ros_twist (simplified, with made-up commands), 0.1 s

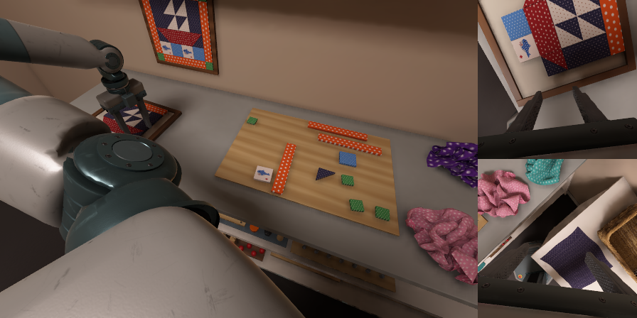R 453 -365 274, 0 0 -100, -32 -95 0, 128. L 161 725 71, -1 1 -100, 96 28 -1, 69. Base. Head 52 50. Camera 99 61 582, 39 51 -77, 79 -61 0

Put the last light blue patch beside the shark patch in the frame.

right_twist: {linear: {x: 0.000, y: 0.000, z: 0.000}, angular: {x: 0.00, y: 0.00, z: 0.00}}
right_gripper: {position: 0.128}
left_twist: {linear: {x: 0.203, y: -0.198, z: 0.000}, angular: {x: -0.01, y: 0.00, z: -0.46}}
left_gripper: {position: 0.069}
cmd_vel: {linear: {x: 0.000, y: 0.000}, angular: {z: 0.00}}
head: {pan: 0.00, tilt: 0.00}
